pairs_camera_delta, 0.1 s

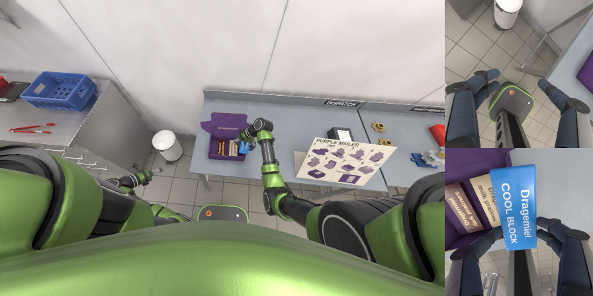R 138 -9 927, 4 48 88, 98 17 -14, 54, tips 0 -35 145, 12 36 146, -12 36 146. L -381 149 836, 7 5 100, 86 -51 -3, 63, tips 0 41 146, 12 -39 147, -12 -40 147. Base. Camera 962, 0 -44 -90

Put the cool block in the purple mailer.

R: position x=-73 y=-1 z=-8 rotation rx=+1.4 ry=-4.2 rz=-4.1 grip=-15 thumb thumb_x=+0 thumb_y=+8 thumb_z=-2 index index_x=+0 index_y=-8 index_z=-1 middle middle_x=+0 middle_y=-7 middle_z=-1 | L: position x=+0 y=+0 z=+0 grip=+1 thumb thumb_x=+0 thumb_y=+0 thumb_z=+0 index index_x=+0 index_y=+0 index_z=+0 middle middle_x=+0 middle_y=+0 middle_z=+0 | base forward=+0 left=+0 turn_left=+0.0
